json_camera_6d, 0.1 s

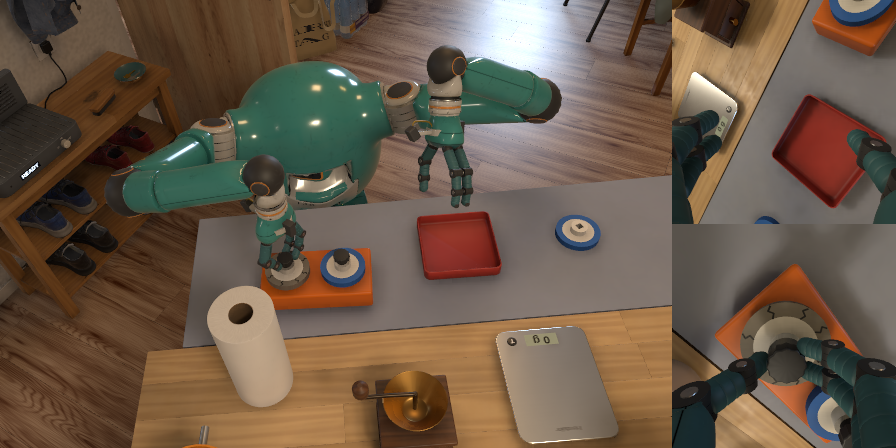R -105 69 1260, 8 65 75, 59 -64 49, 22, tips 0 -19 145, 12 19 146, -12 20 146. L 203 -63 1204, 1 96 29, -42 -26 87, 108, tips 0 63 145, 12 -62 147, -12 -62 147. Base. Camera 1980, -9 -66 -75
{"right": {"position": [-0.105, 0.069, 1.260], "rotation": [-0.804, -0.402, 0.438, 0.589, -0.641, 0.492], "gripper": 0.022, "thumb": [0.000, -0.019, 0.145], "index": [0.012, 0.019, 0.146], "middle": [-0.012, 0.020, 0.146]}, "left": {"position": [0.203, -0.063, 1.204], "rotation": [-0.908, 0.126, -0.399, -0.418, -0.256, 0.872], "gripper": 0.108, "thumb": [0.000, 0.063, 0.145], "index": [0.012, -0.062, 0.147], "middle": [-0.012, -0.062, 0.147]}, "base": [0.000, 0.000, 0.000]}

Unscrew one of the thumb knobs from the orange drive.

{"right": {"position": [-0.103, 0.070, 1.259], "rotation": [-0.984, -0.066, 0.167, 0.159, -0.751, 0.641], "gripper": 0.007, "thumb": [0.000, 0.006, 0.133], "index": [0.012, -0.001, 0.138], "middle": [-0.012, 0.000, 0.138]}, "left": {"position": [0.203, -0.063, 1.204], "rotation": [-0.908, 0.126, -0.399, -0.418, -0.256, 0.872], "gripper": 0.108, "thumb": [0.000, 0.064, 0.146], "index": [0.012, -0.062, 0.147], "middle": [-0.012, -0.062, 0.147]}, "base": [0.000, 0.000, 0.000]}
